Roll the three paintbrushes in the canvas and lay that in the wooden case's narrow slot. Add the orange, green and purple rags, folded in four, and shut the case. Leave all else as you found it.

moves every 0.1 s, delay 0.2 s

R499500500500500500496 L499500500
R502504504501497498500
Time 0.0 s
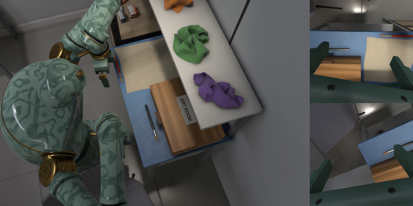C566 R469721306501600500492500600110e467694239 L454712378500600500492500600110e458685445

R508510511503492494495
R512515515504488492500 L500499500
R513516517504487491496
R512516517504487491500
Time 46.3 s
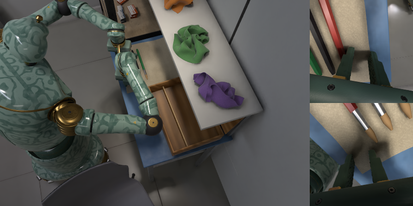C566 R470782399500600500599500487027e496742334 L458783440500600500401500513026e395727477

R500501500500500500497 L500501500500500500497
hold
hold
hold
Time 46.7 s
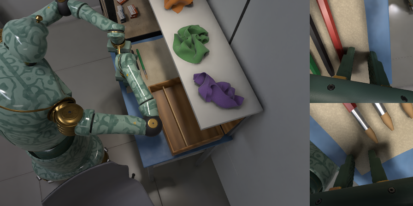C566 R470783399500600500599500487024e496743333 L458784440500600500401500513023e395728477

R500501500500500500490 L500501500500500500492
R501501500500500500490 L501502499500500500490
R501501500500500500497 L501502499500500500495
R501501500500500500493 L501502500500500500493
R501501500 L501502500
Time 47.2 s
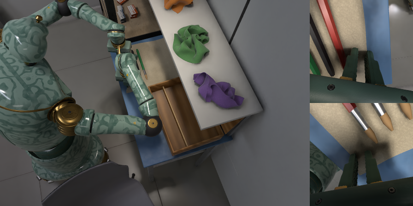C566 R470783399500600500599500487014e496743333 L458784440500600500401500513014e396728477

R502501499500500500495 L502502500500500500495
hold
R502501500 L501502500
hold
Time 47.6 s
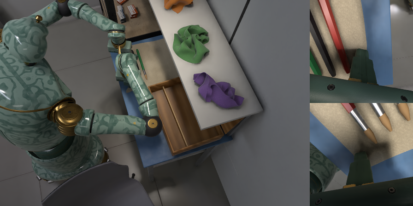C566 R470783399500600500599500487000e496743333 L458784440500600499401500513000e396728476

hold
hold
R501497500 L501498500501500499500
R501494501 L502495500501500498500
R501491501 L502491500501500498500
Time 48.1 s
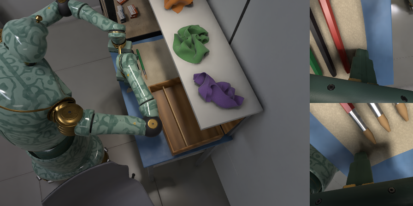C566 R471783399500600500599500487000e496743333 L459784440500600500401500513000e396728476

R500490501 L501489500501500498500
R501490501 L501490499501500497500
R501492501 L501492500
R500495501 L500495500
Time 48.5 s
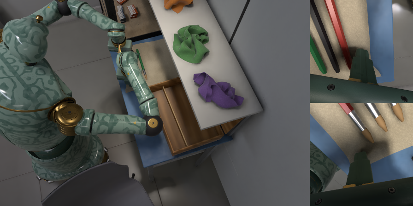C566 R471781399500600500599500487000e497741333 L460781440503600501401503513000e396726476

L500497500
hold
hold
hold
